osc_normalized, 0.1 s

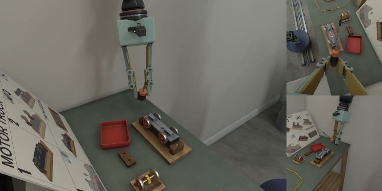R 629 -576 109, 5 25 -97, 90 -43 -6, 32. Camera 976 -64 477, -48 -69 -54, -82 57 0

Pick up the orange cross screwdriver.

[-0.038, -0.003, -0.007, -0.027, 0.122, -0.135, 1.00]
